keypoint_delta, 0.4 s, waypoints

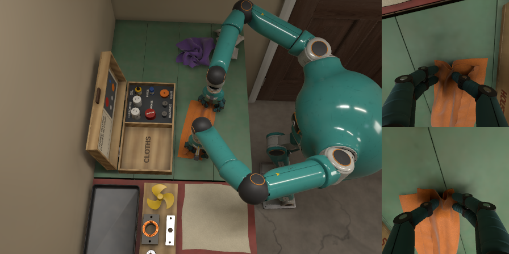R 142 1349 757, 1 100 -1, 97 -1 -24, 24, tips 0 -21 144, 12 21 146, -12 21 146. L 85 1349 542, 1 100 0, -97 1 25, 24, tips 0 20 145, 12 -21 146, -12 -21 147. Base. Camera 2126, 4 90 44, 100 -4 0

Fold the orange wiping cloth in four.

R499504501526499495479499507t500517494i500486495m500485495 L499504500524500493477500505t500483493i500514495m500515495 B500500500
